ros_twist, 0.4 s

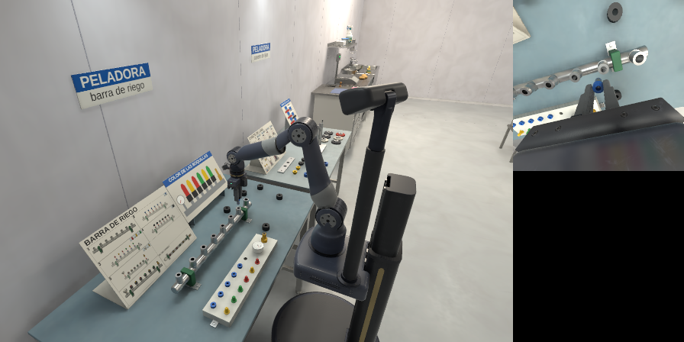R 507 -1 174, 0 1 -100, 0 -100 -1, 20. Base. Camera -69 985 925, 38 -80 -47, -90 -43 -1

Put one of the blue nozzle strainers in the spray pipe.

twist: {linear: {x: 0.022, y: -0.034, z: -0.050}, angular: {x: -0.01, y: 0.00, z: 0.00}}
gripper: {position: 0.014}
cmd_vel: {linear: {x: 0.000, y: 0.000}, angular: {z: 0.000}}
